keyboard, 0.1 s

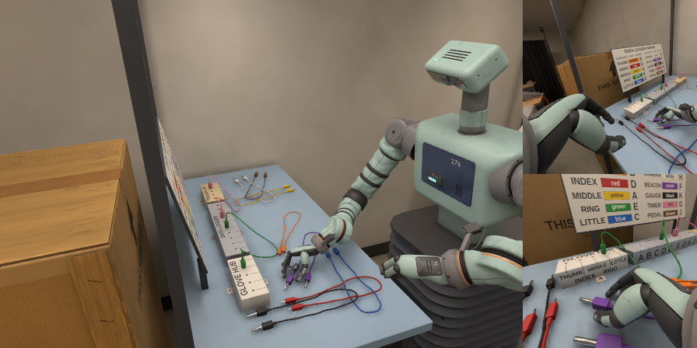R 54 701 827, -36 64 -68, -88 0 47, 16, tips 13 19 105, 13 60 105, 6 37 62. L 244 478 561, -19 77 61, 98 21 4, 14, tips 13 -20 104, 13 -58 105, 5 -36 62. Base. Camera 1535, -2 40 92, 100 5 0

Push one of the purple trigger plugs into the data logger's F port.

R> f1 x1
